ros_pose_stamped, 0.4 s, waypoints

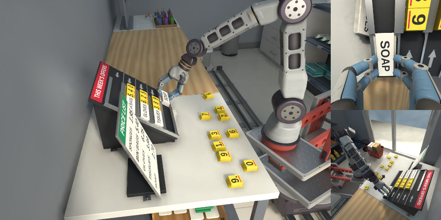R 769 -319 64, 53 -21 -82, 76 -31 57, 31, tips 18 -24 146, 18 23 146, -18 23 146, -18 -23 146. Base. Camera 1222 575 629, -38 -75 -55, -88 47 -4
pose: {position: {x: 0.7690, y: -0.3191, z: 0.0642}, orientation: {x: 0.792, y: 0.532, z: 0.171, w: 0.247}}
gripper: {position: 0.0309}
thumb: {thumb_x: 0.0181, thumb_y: -0.0237, thumb_z: 0.1461}
index: {index_x: 0.0184, index_y: 0.0232, index_z: 0.1463}
middle: {middle_x: -0.0184, middle_y: 0.0234, middle_z: 0.1459}
ring: {ring_x: -0.0184, ring_y: -0.0234, ring_z: 0.1463}
base: {forward: 0.0000, left: 0.0000, turn_left: 0.000}

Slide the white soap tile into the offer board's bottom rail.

pose: {position: {x: 0.7837, y: -0.2824, z: 0.0641}, orientation: {x: 0.792, y: 0.532, z: 0.172, w: 0.247}}
gripper: {position: 0.0165}
thumb: {thumb_x: 0.0181, thumb_y: -0.0139, thumb_z: 0.1431}
index: {index_x: 0.0184, index_y: 0.0087, index_z: 0.1416}
middle: {middle_x: -0.0184, middle_y: 0.0087, middle_z: 0.1411}
ring: {ring_x: -0.0184, ring_y: -0.0079, ring_z: 0.1413}
base: {forward: -0.0001, left: -0.0001, turn_left: 0.000}
